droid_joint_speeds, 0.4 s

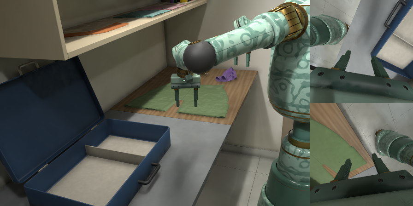R joints 44 37 -41 103 111 -142 9, 440 -241 260, -1 0 -100, -100 0 1, 60. L joints 64 75 -78 122 105 -97 21, 345 348 261, 0 0 -100, 82 57 0, 60. Torso joints 468. Base. Camera -374 1198 748, 67 -63 -39, -71 -70 -9

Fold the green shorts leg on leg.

[0.00, 0.00, 0.00, -0.01, 0.00, 0.00, -0.01, 0.46, 0.00, -0.01, 0.00, -0.01, 0.00, 0.00, 0.00, 0.46, 0.000, 0.038, -0.282, 0.219]
